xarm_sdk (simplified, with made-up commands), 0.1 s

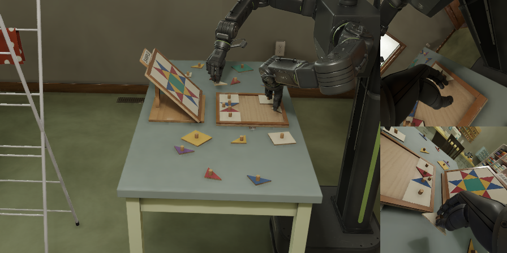R 497 -76 62, 1 0 -100, 47 88 0, 6, tips 12 29 105, 20 48 106, 5 47 106, -8 34 54, -18 33 48. L 292 152 58, 0 -1 -100, 26 97 -1, 25, tips 13 -21 104, 20 -58 105, 5 -58 105, -8 -34 55, -18 -33 50. Base. Camera 540 1665 797, 3 -88 -48, -100 -4 0
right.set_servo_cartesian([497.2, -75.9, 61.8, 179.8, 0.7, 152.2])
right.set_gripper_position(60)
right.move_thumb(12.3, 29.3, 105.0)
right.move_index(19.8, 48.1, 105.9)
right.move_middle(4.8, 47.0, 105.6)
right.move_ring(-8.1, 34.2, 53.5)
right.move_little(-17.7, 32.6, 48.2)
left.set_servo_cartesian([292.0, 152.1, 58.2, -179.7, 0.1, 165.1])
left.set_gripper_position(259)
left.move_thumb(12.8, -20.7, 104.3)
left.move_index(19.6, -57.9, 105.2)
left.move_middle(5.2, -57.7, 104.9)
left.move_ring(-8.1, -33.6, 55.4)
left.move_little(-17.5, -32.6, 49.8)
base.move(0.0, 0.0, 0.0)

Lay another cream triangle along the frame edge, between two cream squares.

right.set_servo_cartesian([424.9, -43.0, 61.5, 180.1, 0.2, 169.0])
right.set_gripper_position(0)
right.move_thumb(12.9, 33.4, 103.8)
right.move_index(19.3, 45.8, 105.2)
right.move_middle(4.8, 45.9, 105.1)
right.move_ring(-8.2, 34.3, 53.4)
right.move_little(-17.6, 32.6, 48.0)
left.set_servo_cartesian([286.4, 232.6, 57.9, -180.1, -0.1, 163.1])
left.move_thumb(13.0, -20.4, 104.4)
left.move_index(19.5, -57.9, 105.2)
left.move_middle(5.2, -57.9, 104.8)
left.move_little(-17.3, -32.5, 49.9)
base.move(-0.1, 0.0, 0.0)
